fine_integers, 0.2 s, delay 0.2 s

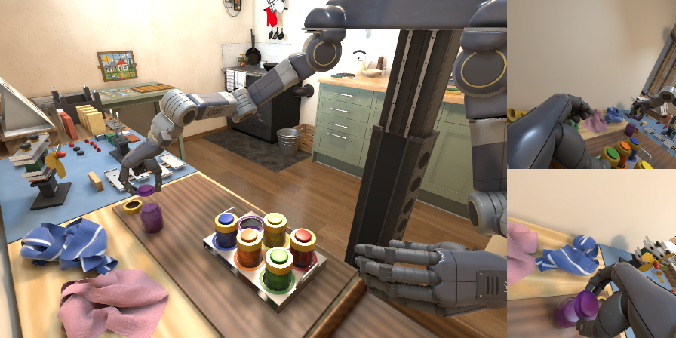R 642 -277 150, 1 -1 -100, 89 -45 1, 44, tips 14 15 125, 24 74 125, 7 74 125, -10 42 56, -22 42 51. L 435 252 236, 7 -92 -38, -95 6 -32, 76, tips 15 -1 124, 21 -93 126, 4 -92 125, -12 -92 121, -28 -94 108. Base. Camera 757 375 524, -52 -72 -47, -81 59 0
64209,-27680,14985,26642,16418,70,4411,1449,1482,12457,2351,7367,12519,651,7419,12537,-990,4235,5598,-2176,4151,5129,43489,25183,23641,13303,-17575,12384,7626,1519,-104,12398,2086,-9252,12560,398,-9208,12516,-1203,-9222,12129,-2754,-9385,10750,0,0,0

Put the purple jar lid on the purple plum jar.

64304,-27897,14905,26601,16365,97,2939,1577,2524,12344,2280,6827,12422,646,6922,12428,-1000,4259,5561,-2138,4151,5130,43456,25185,23661,13294,-17569,12393,7683,1523,-55,12412,2088,-9333,12520,402,-9228,12517,-1198,-9193,12144,-2794,-9472,10682,-12,-21,-1
